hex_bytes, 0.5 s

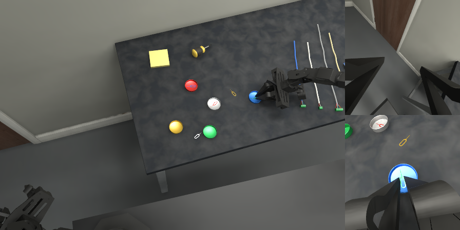R 318 992 495, -61 80 0, 2 1 100, 8. L -392 747 90, -53 66 52, 63 -10 77, 66. Camera 1804, -1 92 39, 100 1 0

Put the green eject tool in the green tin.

8E57A778B8186857AFFFF800800800800800800000
